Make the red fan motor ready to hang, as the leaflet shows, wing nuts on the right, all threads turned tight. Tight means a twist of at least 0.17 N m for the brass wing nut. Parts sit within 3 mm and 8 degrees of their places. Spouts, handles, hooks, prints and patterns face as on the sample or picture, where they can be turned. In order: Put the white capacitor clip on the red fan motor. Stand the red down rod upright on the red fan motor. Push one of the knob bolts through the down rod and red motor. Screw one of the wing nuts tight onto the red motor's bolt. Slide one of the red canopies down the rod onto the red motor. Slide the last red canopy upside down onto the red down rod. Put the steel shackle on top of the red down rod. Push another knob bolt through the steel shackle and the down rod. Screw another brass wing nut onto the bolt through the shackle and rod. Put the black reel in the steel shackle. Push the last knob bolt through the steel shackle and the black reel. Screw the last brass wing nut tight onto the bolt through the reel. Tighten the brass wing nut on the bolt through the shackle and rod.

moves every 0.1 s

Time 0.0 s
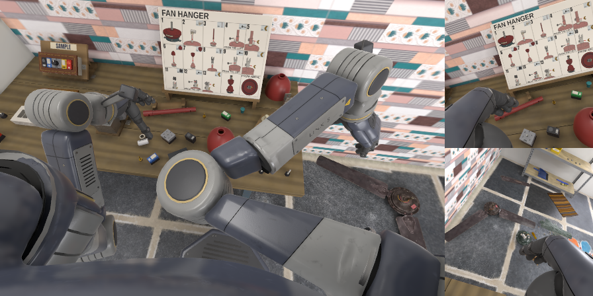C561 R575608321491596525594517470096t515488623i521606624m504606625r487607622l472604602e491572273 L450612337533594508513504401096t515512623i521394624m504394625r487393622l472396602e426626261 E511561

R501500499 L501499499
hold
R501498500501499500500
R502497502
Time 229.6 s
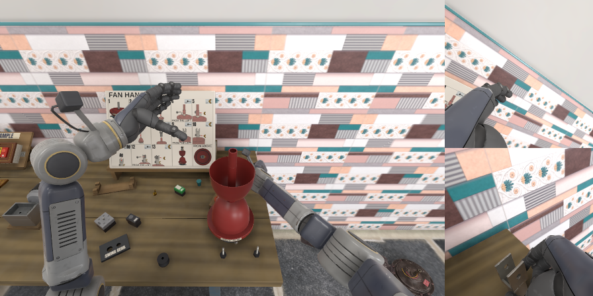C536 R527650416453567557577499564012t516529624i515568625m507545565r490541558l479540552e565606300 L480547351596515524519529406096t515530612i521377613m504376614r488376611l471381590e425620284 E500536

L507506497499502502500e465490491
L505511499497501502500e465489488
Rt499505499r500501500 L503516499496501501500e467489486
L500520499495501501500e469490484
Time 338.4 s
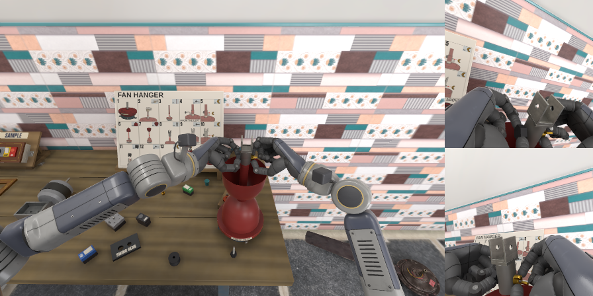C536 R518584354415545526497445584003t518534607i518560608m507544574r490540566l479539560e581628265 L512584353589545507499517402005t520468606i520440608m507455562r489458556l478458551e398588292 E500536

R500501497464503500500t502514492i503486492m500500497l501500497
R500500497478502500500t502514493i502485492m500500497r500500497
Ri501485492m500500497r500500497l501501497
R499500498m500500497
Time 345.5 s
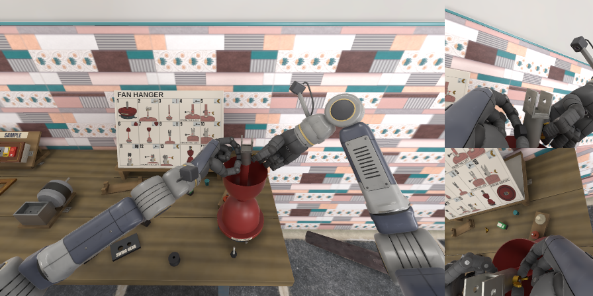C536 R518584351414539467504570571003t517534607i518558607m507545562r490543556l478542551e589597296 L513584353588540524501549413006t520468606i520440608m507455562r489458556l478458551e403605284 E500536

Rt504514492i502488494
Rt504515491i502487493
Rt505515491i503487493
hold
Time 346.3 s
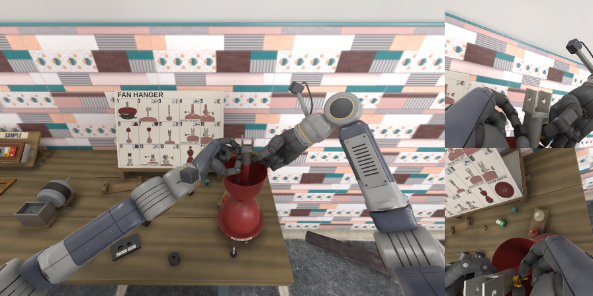C536 R518584351414537464504575566001t516535606i519558607m507545563r490543556l478542551e588596297 L513584353588540525500552415006t521468606i519440608m507455562r489458556l478458551e403606284 E500536

R499499498490500499500t506516491 L500499500504500499500
L499499500502500499500
R499499497499500500500
hold
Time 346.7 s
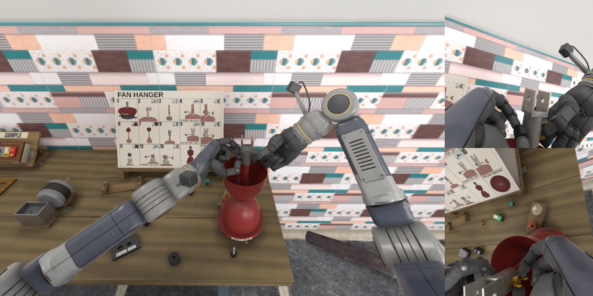C536 R518584350414535462505578562001t516535606i519558607m507545563r490543556l478542551e587595298 L513584353589538525501554416006t520468606i518440608m507455562r489458556l478458551e403607283 E500536

hold
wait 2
R500499498t507522485i504481489 Lt499478487i505521484
Rt507524484i504480488 Lt499477487i505522484
R500499498497500500500i504480487e503495501
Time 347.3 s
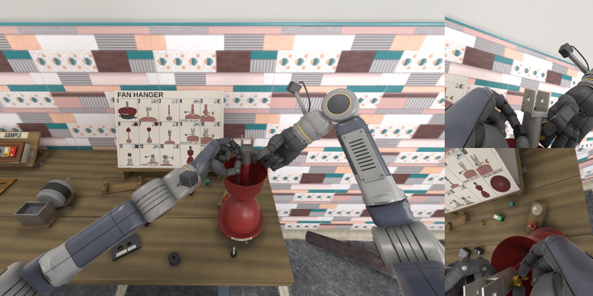C536 R518584351414535462505579561000t516536606i519558607m507545563r490543556l478542551e587595298 L513583353589538525501554416005t520468606i518440608m507455562r489458556l478458551e403607283 E500536

R500499498494500500500e504491502 Lt499477486i505522483
R500499498492501500500t508523484
R500499497490501500500e502489504
R500499497492500500500t508523483
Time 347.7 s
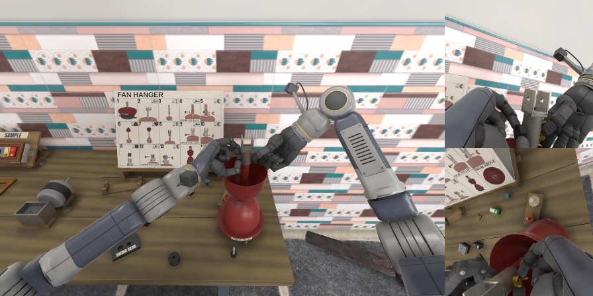C536 R518583350414530459505585552000t515536606i519558606m507545563r490543556l478542551e589591299 L513584353589538525501554416005t520468606i518440608m507455562r489458556l478458551e403607283 E500536

hold
hold
Rt506518489i502485493 Lt499483491i504517489
Rt502505497i500495498 Lt499495498i501506498
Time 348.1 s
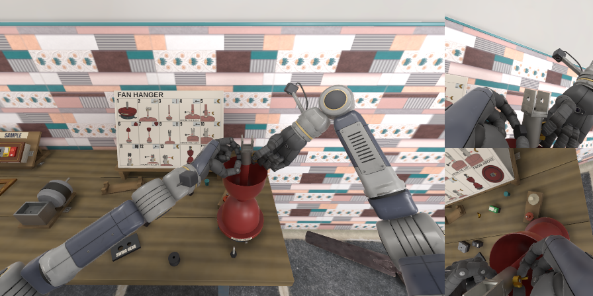C536 R518583350414529459505586551001t515536607i520558607m507545563r490543556l478542551e589590299 L513583353589538525501554416005t520468606i518440608m507455562r489458556l478458551e403607283 E500536

Rt500499500i500501500 Lt500501500i500499500
Rt500497500i499502500 Lt500503500i500498500
Ri500502500 Lt500504500i500497499
Lt500505501i500495499m500500501r500500501
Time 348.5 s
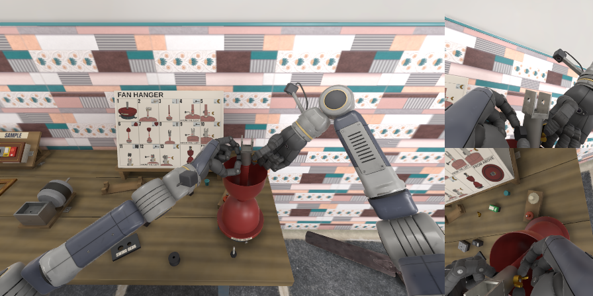C536 R518583350414529458505586550004t515533607i519560606m507545563r490543556l478542551e589590299 L513583354589538526501554416010t521471606i518437608m507455562r489458556l478458551e403607283 E500536

Lt498508501i499492499m500501505r500501504l500500503
Ri500501500 Lt497506500m500501506l501502505
Lt497502499i499497500m500500506r500502507l501503504
Lt498499499m500500506l501502504
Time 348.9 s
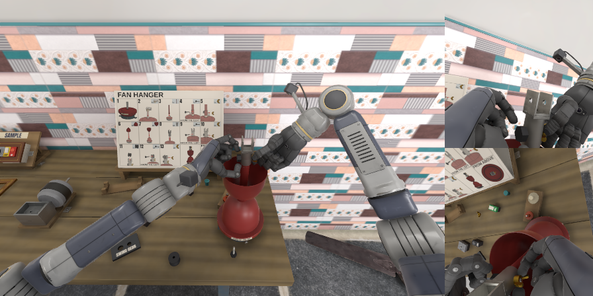C536 R518583350414529458505586550005t515533607i519560606m507545563r490543556l478542551e589590299 L513583354589538526501554416019t518477607i517430608m507455569r490460562l479460556e404607283 E500536

Lm500501505r500501505l500500502
Ri499502501 Lm500501504r500500502l500500502
R501500499 L499499499r500500502l500500502
R504500499e505496499 L496499499
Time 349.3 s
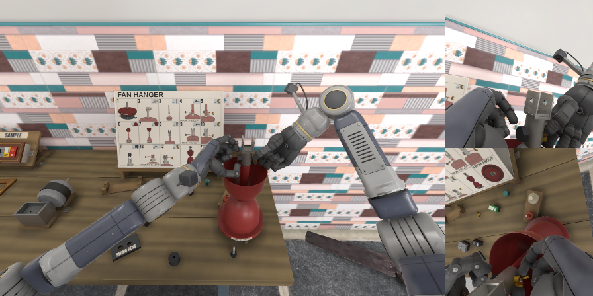C536 R519583350414529458505586550005t514533607i519560606m507545563r490543556l478542551e589590299 L512583354589538526501554416018t517476606i517431608m507456574r490460566l478461559e403607283 E500536

R509500499t501499500e509494497 L491499499m500500501
R515500499e512493495 L486499498
R519499499503500499500t501499500i500502500e513495493 L481498498498500500500
R527496500513501499500 L479495499489500500500
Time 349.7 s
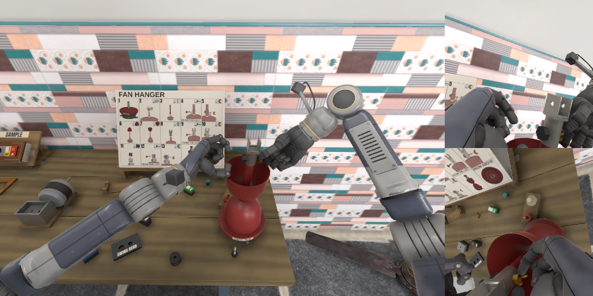C536 R523583350414530459504585552007t515532607i519563609m507545563r490543556l478542551e594588297 L507583354589538525501553415017t517476606i517431608m507457574r490460566l478461559e399604280 E500536

R534493501523501500500 L480491499480500500500e467437506
R527489499528500501500i500499499m500499503r500499502l500499501 L485490497476500501500
R517489499528500500500t501500500i499499501m500500506r500498506l501497503 L485490497475500500500
R511490499527500500500i499500501m500500506r500499504l500499504e504509490 L484491499476500500500e488417499
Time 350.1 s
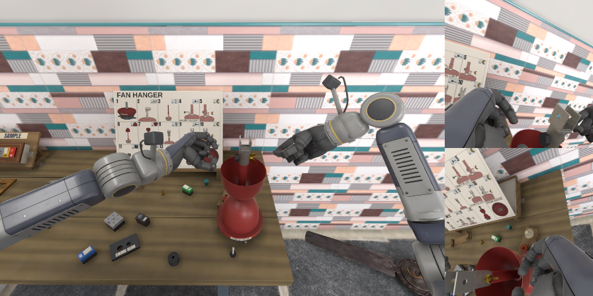C536 R534579351414545476505555583006t516532607i518562607m507544567r490541559l478540553e600594289 L497579353589545509501518402017t517476606i517431608m507457574r490460566l478461559e385573282 E500536

R509490500526500500500t502500500m500500506r500497504l501498504e506517482 L486491500478500500500e496438497
R508492499524500501500m500499505r500499505l500499506e504518482 L491490499480500499500e501469499
R505495499515500501500m500500502 L497493497487500499500e502489501
R502498499m500500502 Le502499502
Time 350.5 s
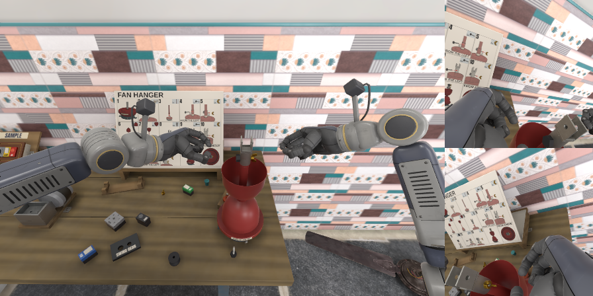C536 R537577352414549489505530595007t517532607i518563608m507544572r490540564l478539559e602600282 L494576352589546499502494400017t517476606i517431608m507457574r490460566l478461559e384556281 E500536

R500499499m500500502r500500502 L500500499
hold
Rr500500501
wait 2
R499500499
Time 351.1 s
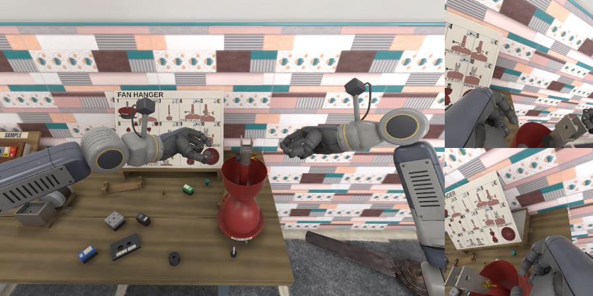C536 R537576352414549489505530595006t517532607i518563608m507543574r490540566l478539559e602600282 L494576352589546498501494400017t517476606i517431608m507457574r490460566l478461559e384556281 E500536

hold
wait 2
Lt500500501i500499501
Lt501504508i499493509
Lt501516516i498480516
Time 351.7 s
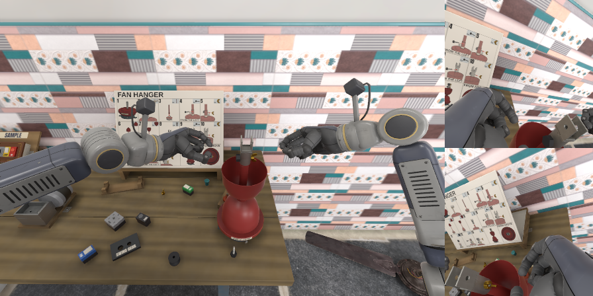C536 R537577352414549489505530595006t517532607i518563608m507543574r490540566l478539559e602600282 L494576352589546498501494400019t517477608i517429611m507457574r490460566l478461559e384556281 E500536

Lt500528516i498473515
Lt500530509i500473506
Lt499522502
Lt498510499i501492499
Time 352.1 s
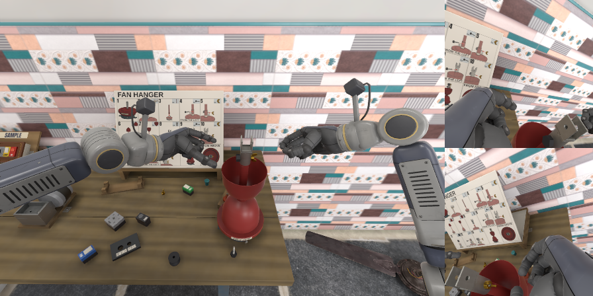C536 R537577352414549489505530595006t517532607i518563608m507543574r490540566l478539559e602600282 L494576352589546498501494400069t517510624i515396624m507457574r490460566l478461559e384556281 E500536

Lt498504499
Li500499500
Lt499501500
hold
hold
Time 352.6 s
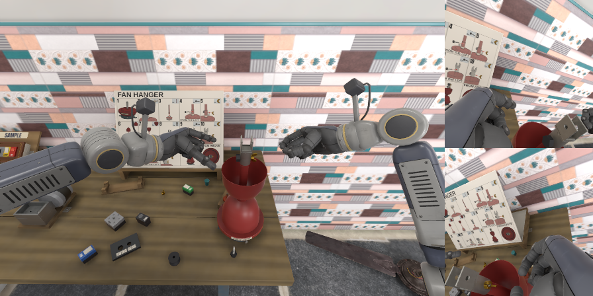C536 R537577352414549489505530595006t517532607i518563608m507543574r490540566l478539559e602600282 L494576352589546498501494400072t515513623i516394624m507457574r490460566l478461559e384556281 E500536

L497504496501502503500t500488502i500507502
L494509493503504506500t500486502i500511502
L489516489505507510500t500486501i500511501
L485523485507510515500i500512500e493508490
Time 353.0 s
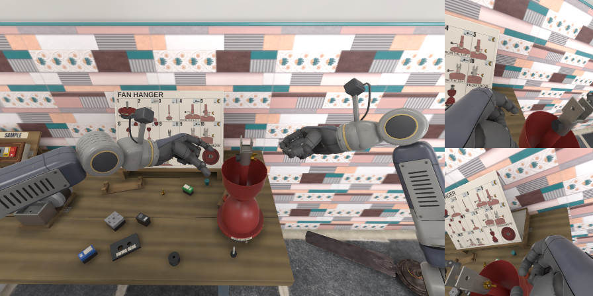C536 R537577352414549489505530595006t517532607i518563608m507543574r490540566l478539559e602600282 L490582349582556494494499400053t515499625i516406626m507457574r490460566l478461559e383559279 E500536

L483529481509512519500i500510500e492506488
L482533479511514521500i500512500e493505488
L483535478511515522500t500499498i500511500
L485536478511515523500t500492499i500510499
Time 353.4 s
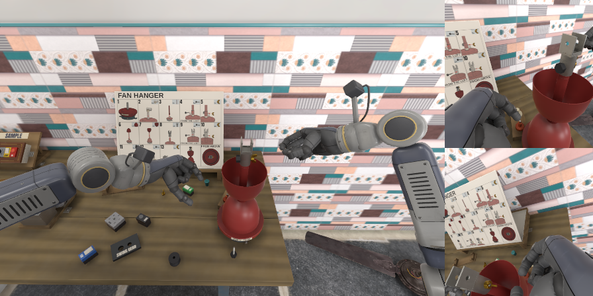C536 R537577352414549489505530595006t517532607i518563608m507543574r490540566l478539559e602601281 L482597341562578491475509404044t515496625i516419626m507457574r490460566l478461559e380561274 E500536

L487536478511515523500t500489500i500505500
L487537478511514523500t500489500i500503500e499490497
L488537478511514523500t500497500i500504500e502486501
L489537478511515523500t501485498i502519496m500500498r500499498l501500499e503489504
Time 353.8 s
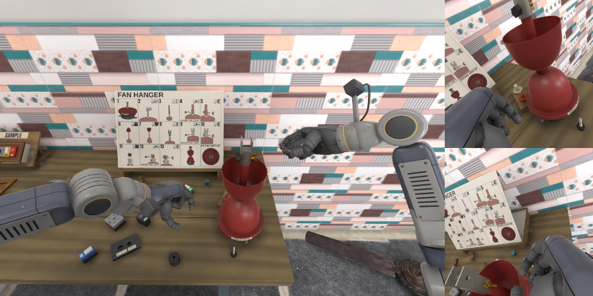C536 R537577352414549489505530595006t517532607i518563608m507543574r490540566l478539559e602600282 L474616331525597497447511416029t515485624i516426625m507457574r490460566l478461559e379557272 E500536

L489539478511515522500t500497500i499500500m499500500r501500500l501500501e505496507
L489539479510514522500t500495500i500502500
L490536481509512520500t499503501i498490502m500500501r500500501
L491531484508511517500
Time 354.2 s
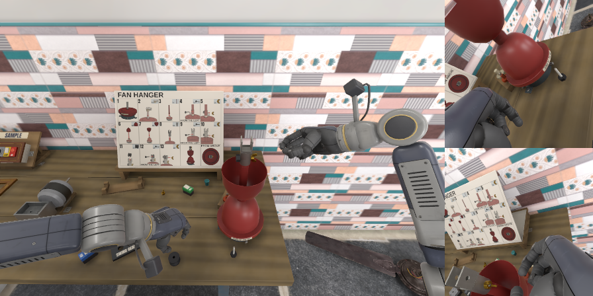C536 R537577352414549489505530595006t517532607i518563608m507543574r490540566l478539559e602600282 L468633323495599510429503430023t515480624i515428625m506457574r490460566l479461560e380559275 E500536

L493522489506508512500
L496513493504505507500t500501500i500498500
L498506496502502504500
hold
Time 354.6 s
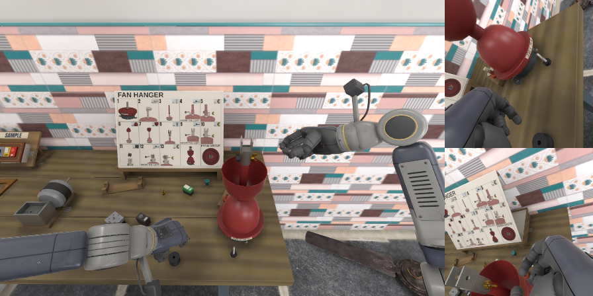C536 R537577352414549489505530595006t517532607i518563608m507543574r490540566l478539559e602600282 L466638321486598515424499435025t515481625i515425626m506457574r490460566l479461560e381563276 E500536

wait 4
L500499500
hold
hold
hold
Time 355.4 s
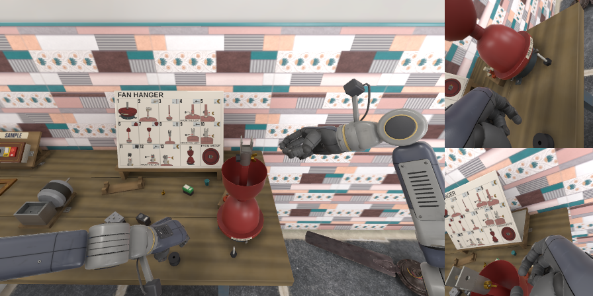C536 R537577352414549489505530595006t517532607i518563608m507543574r490540566l478539559e602600282 L466638321486598515425499434025t515481625i515425626m506457574r490460566l479461560e381563276 E500536

L499508501
L498516503
R500500499 L498523504501501499500
L497527504e501521498
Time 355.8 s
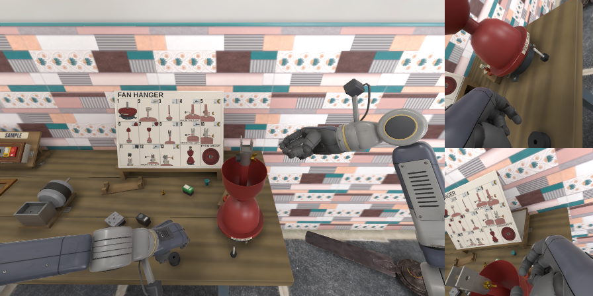C536 R537577352414549489505530595006t517532607i518563608m507543574r490540566l478539559e602600282 L466643322486598515424499435025t515481625i515425626m506457574r490460566l479461560e381569276 E500536

L496525503e501518498
L497520502e502515499
L498515501e501511499
L499510501e501509499
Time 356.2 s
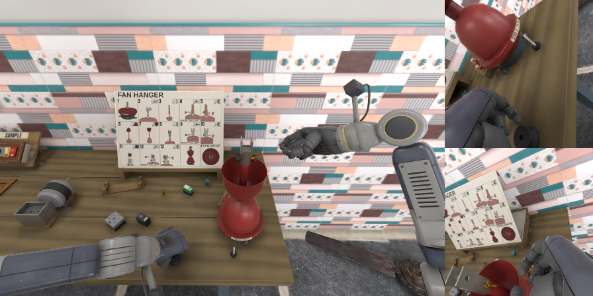C536 R537577352414549489505530595006t517532607i518563608m507543574r490540566l478539559e602601282 L465654324487598516424500435025t515481625i515425626m506457574r490460566l479461560e382576275 E500536

L499505500e501503501
hold
hold
hold
Lt500494500i500505500
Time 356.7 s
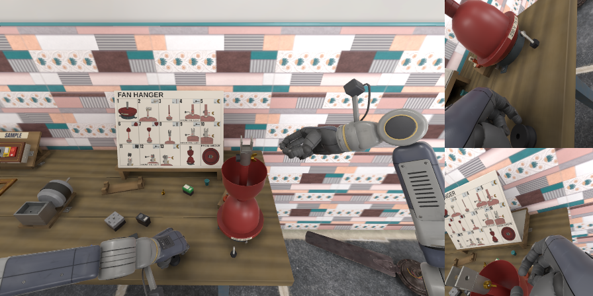C536 R537577352414549489505530595006t517532607i518563608m507543574r490540566l478539559e602600282 L464655324487598516424500435025t515481625i515425626m506457574r490460566l479461560e382576275 E500536

hold
Li500505500
Lt500495500i500506500
Lt500495500i500506500
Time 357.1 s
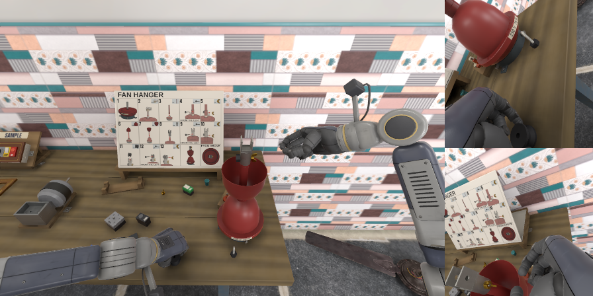C536 R537577352414549489505530595006t517532607i518563608m507543574r490540566l478539559e602600282 L464655324487598516424500435018t515476625i515430626m506457574r490460566l479461560e382576275 E500536

Li500506500
Lt500498499i500503499
Lt501494498i501507498m500500499r500500498l500500498
Lt501493498i501507498m500500497r500500497
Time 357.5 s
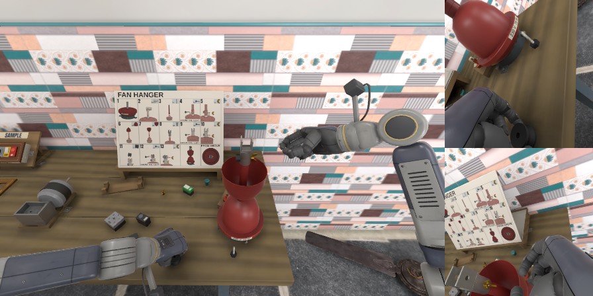C536 R537577352414549489505530595006t517532607i518563608m507543574r490540566l478539559e602600282 L464655324487598516424500435014t515474624i515433625m506457574r490460566l479461560e382576275 E500536

Lt501492498i501507498l500500497
Lm500500497r500500497
Lm500500497r500500497l500500498
Lt500492498i501508498m500500497l500500498
L500497499t500491498i501509498m500500497r500499497l500500498
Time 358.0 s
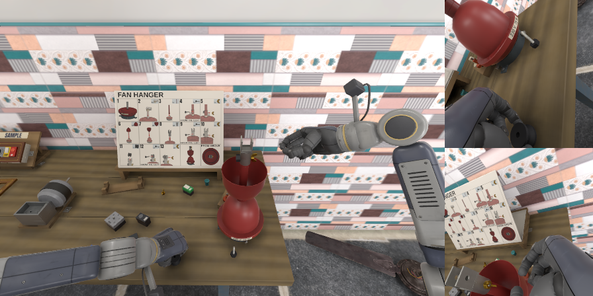C536 R537577352414549489505530595006t517532607i518563608m507543574r490540566l478539559e602600282 L464655324487598516424500435013t515473624i515434625m507456569r490460561l479460556e382576275 E500536

L500493499
L501486500500499499500t501493499i501508499m500500497r500499497l501499498
L502478500499499498500t501496499i501504499
L504469503498497496500r500499499l500499499
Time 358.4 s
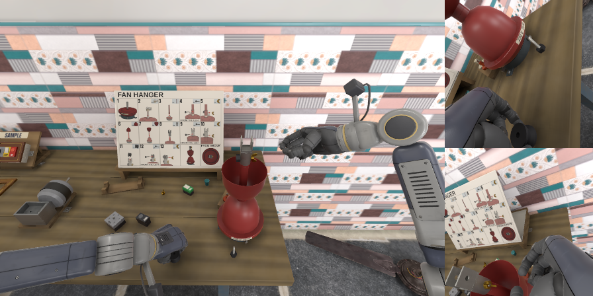C536 R537577352414549489505530595006t517532607i518563608m507543574r490540566l478539559e602600282 L465649325488598515425501434013t515473624i515434626m507456566r490459559l479460554e381571275 E500536

L509460507496495491500
L514453511494493487500i500505499m500500501r500500501
L518448514493491483500e504463503
L519445515492489480500
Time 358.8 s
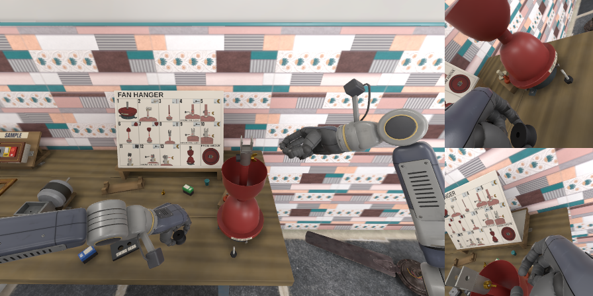C536 R537577352414549489505530595006t517532607i518563608m507543574r490540566l478539559e602601282 L471629329505600507433508426013t515473624i515434625m507456566r490459559l478459553e382556277 E500536

L519443515491489480500
L518443513491489481500t501494499i501506499
L518443512492490481500t501492499i501507499m500499499r499499499e499510500
L517443511492490481500t501491498i501509498m500499498r499499498l500500499e499513502
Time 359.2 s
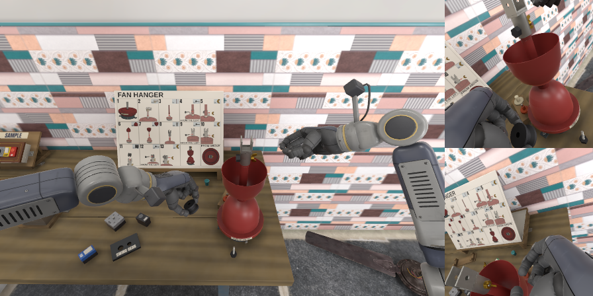C536 R537577352414549489505530595006t517532607i518563608m507543574r490540566l478539559e602601282 L481604335534594497450515415013t515473624i515434625m507456566r490459559l478459553e381552275 E500536

L517443511492490481500t501490498i501510497l500499498e502503505
L519443511492490482500i501511497m500499498r500499498e505497509
L521444511492490481500t501489497e507506514
L523447512491490480500r500499499e510503517
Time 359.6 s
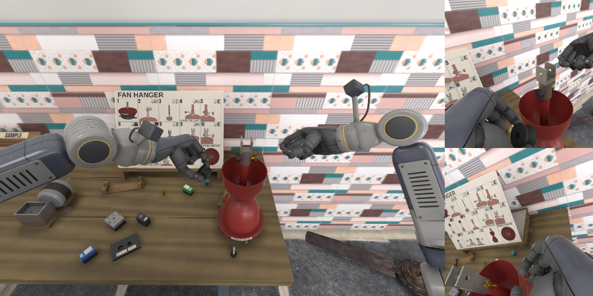C536 R537577352414549489505530595006t517532607i518563608m507543574r490540566l478539559e602601282 L490578340560580493468516407013t515472624i515435625m507455564r490457557l478458552e383553279 E500536

L526450514491489480500m500500499l500500499e514503522
L530458516491488479500t500490498e517501524
L535470517491488478500r500500499
L534483516492489480500
